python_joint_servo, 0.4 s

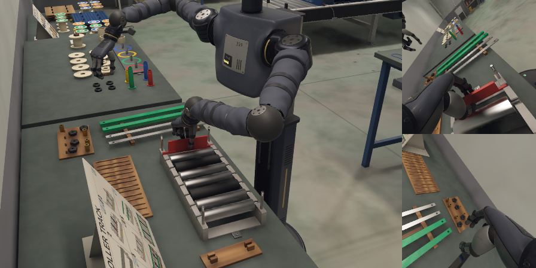R joints 62 105 -66 116 97 -47 -4, 419 -461 233, 0 0 -100, 97 26 0, 42, tips 15 18 125, 24 75 126, 6 75 126, -10 40 66, -21 39 59. L joints 74 34 -103 122 75 -40 -14, 315 -16 80, -1 -4 -100, 18 98 -4, 20, tips 15 -29 124, 24 -64 125, 6 -64 125, -10 -41 63, -22 -40 57. Torso joints 771. Base. Camera 1006 1072 830, -49 -72 -49, -82 57 -2
right.servo_j([1.083, 1.826, -1.156, 2.020, 1.693, -0.819, -0.064])
right.gripper.move(0.042)
right.move_thumb(0.015, 0.018, 0.125)
right.move_index(0.024, 0.075, 0.126)
right.move_middle(0.006, 0.075, 0.126)
right.move_ring(-0.010, 0.040, 0.066)
right.move_little(-0.021, 0.039, 0.059)
left.servo_j([1.286, 0.600, -1.799, 2.131, 1.313, -0.701, -0.236])
left.gripper.move(0.020)
left.move_thumb(0.015, -0.029, 0.124)
left.move_index(0.024, -0.064, 0.125)
left.move_middle(0.006, -0.064, 0.125)
left.move_ring(-0.010, -0.041, 0.063)
left.move_little(-0.022, -0.040, 0.057)
torso.move(0.771)
base.move(0.000, 0.000, 0.000)

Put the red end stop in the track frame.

right.servo_j([1.083, 1.827, -1.156, 2.022, 1.692, -0.819, -0.063])
right.move_thumb(0.015, 0.017, 0.125)
right.move_middle(0.006, 0.076, 0.126)
left.servo_j([1.279, 0.625, -1.799, 2.148, 1.300, -0.673, -0.273])
left.gripper.move(0.023)
left.move_thumb(0.015, -0.027, 0.124)
left.move_index(0.024, -0.066, 0.125)
left.move_middle(0.006, -0.066, 0.125)
left.move_ring(-0.010, -0.041, 0.065)
left.move_little(-0.022, -0.040, 0.059)
